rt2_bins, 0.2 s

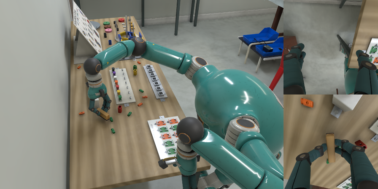R 619 -109 852, -5 7 -100, -84 -54 0, 14, tips 0 -16 146, 12 15 147, -12 15 146. L 388 361 915, -1 0 -100, 0 -100 0, 126, tips 0 75 145, 12 -74 147, -12 -74 147. Base. Camera 608 800 1640, -16 -77 -61, -98 20 0

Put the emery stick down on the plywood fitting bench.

0 136 129 128 125 125 53 255 128 128 128 128 128 128 128 128 128 128 128 128 128 128 128 0 128 128 128 128 128 128 128 128 128 128 128 128
